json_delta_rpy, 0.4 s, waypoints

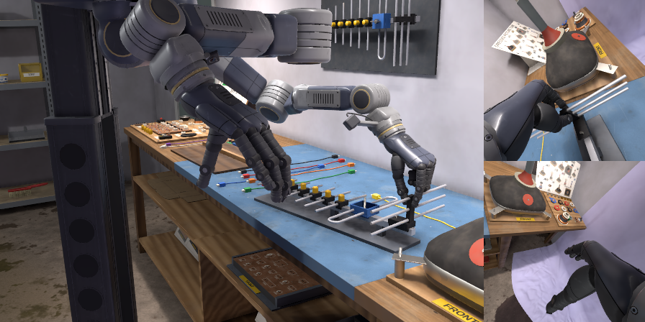R 291 -461 264, 0 0 -100, 94 -34 0, 96, tips 15 -12 123, 21 106 124, 4 106 125, -13 107 122, -28 104 102. L 609 -86 112, 2 -3 -100, -70 72 -4, 0, tips 15 -37 125, 16 -57 126, 7 -45 64, -10 -42 57, -22 -42 52. Base. Camera 352 -1076 452, -9 96 -24, 100 9 -4

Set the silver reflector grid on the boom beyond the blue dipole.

{"right": {"position": {"x": 0.1, "y": 0.0, "z": -0.1}}, "left": {"position": {"x": 0.0, "y": 0.1, "z": -0.1}, "grip": 0.07, "thumb": {"thumb_x": -0.2, "thumb_y": 5.8, "thumb_z": 0.1}, "index": {"index_x": -1.0, "index_y": -5.4, "index_z": 0.1}, "middle": {"middle_x": 0.0, "middle_y": 0.0, "middle_z": -0.1}, "ring": {"ring_x": -0.2, "ring_y": -0.2, "ring_z": -0.1}, "little": {"little_x": 0.6, "little_y": 0.8, "little_z": 0.7}}}
